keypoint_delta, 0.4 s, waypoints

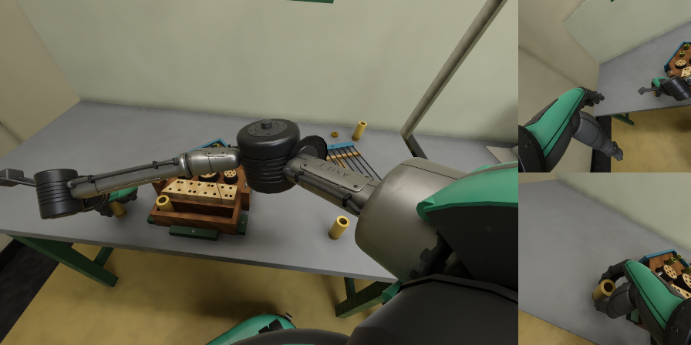R -346 462 291, -25 97 -2, 11 5 99, 26, tips 15 26 125, 24 67 125, 6 67 126, -10 43 56, -22 42 51. L -464 108 90, 0 100 0, 32 0 -95, 96, tips 15 12 123, 21 -106 124, 4 -106 125, -13 -107 122, -28 -104 102. Base. Head -28 43. Camera 505, 3 74 67, 100 -4 0

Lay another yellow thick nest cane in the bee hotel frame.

R502501501494497476499501521t500487500i500514501m500513500r500499503l500499503 L500500500 B500501500
